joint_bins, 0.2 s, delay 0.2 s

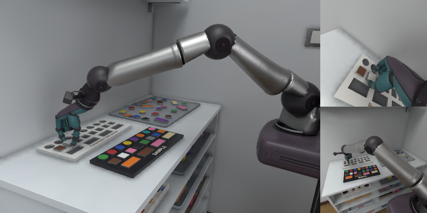R joints -43 62 -8 48 -19 39 44, 664 438 29, 0 0 -100, 99 15 0, 13, tips 15 28 124, 15 67 125, 7 44 63, -10 43 56, -22 42 51. Torso joints 574. Base. Camera 36 931 362, 50 -83 -27, -85 -53 5

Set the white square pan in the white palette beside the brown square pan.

128 128 128 128 128 128 128 47 128 128 128 128 128 128 128 128 128 128 128 128 128 128 128 128 128 128 128
